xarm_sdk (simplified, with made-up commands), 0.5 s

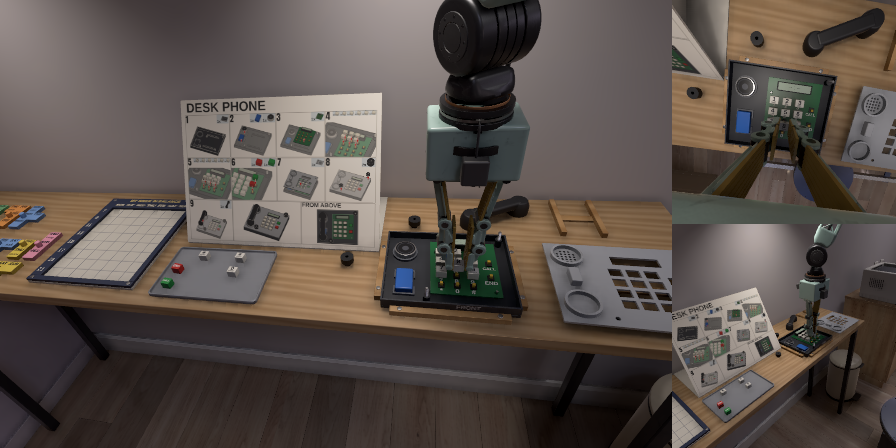R 413 -579 71, 0 0 -100, -100 0 0, 17. Camera 480 -83 520, 21 -77 -61, -98 -18 -11
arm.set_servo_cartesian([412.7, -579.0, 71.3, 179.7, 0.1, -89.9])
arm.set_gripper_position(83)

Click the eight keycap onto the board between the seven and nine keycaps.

arm.set_servo_cartesian([413.3, -579.6, 58.2, 180.1, -0.3, -89.9])
arm.set_gripper_position(63)
